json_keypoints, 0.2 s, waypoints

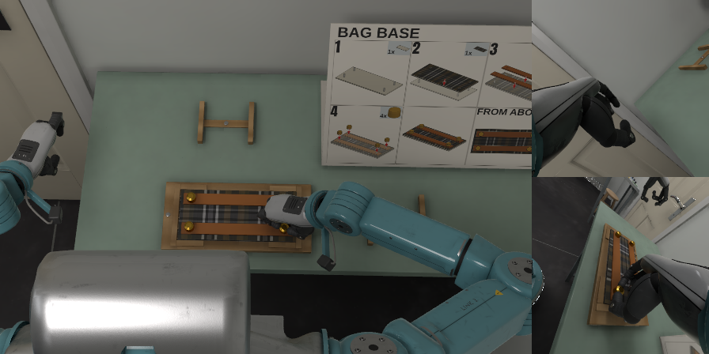R 388 -138 24, 0 1 -100, 42 91 1, 5, tips 18 33 107, 19 60 110, 7 45 70. L 504 274 119, 41 -7 -91, -89 16 -42, 19, tips 17 -23 106, 17 -70 108, 6 -43 74. Base. Camera -52 -124 1310, 39 2 -92, 3 -100 -1
{"right": {"points": [387.5, -138.7, 144.5, 382.3, -149.4, 24.4, 392.9, -126.8, 24.5], "thumb": [17.9, 32.9, 106.9], "index": [18.9, 60.5, 109.5], "middle": [6.7, 45.3, 69.5]}, "left": {"points": [454.3, 282.2, 227.5, 486.5, 277.1, 110.4, 521.1, 271.0, 126.6], "thumb": [17.2, -23.1, 106.4], "index": [17.0, -70.3, 107.8], "middle": [6.4, -43.3, 74.2]}, "base": [0.0, 0.0, 0.000]}

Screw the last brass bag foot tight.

{"right": {"points": [386.9, -139.0, 144.1, 381.0, -151.2, 24.1, 392.9, -125.7, 24.2], "thumb": [19.2, 30.4, 105.9], "index": [17.8, 63.6, 108.5], "middle": [6.8, 45.3, 68.7]}, "left": {"points": [454.4, 282.0, 227.8, 486.6, 276.8, 110.7, 521.3, 270.8, 126.9], "thumb": [16.8, -23.0, 106.8], "index": [16.8, -70.2, 107.1], "middle": [6.4, -43.4, 74.2]}, "base": [-0.1, -0.2, 0.000]}
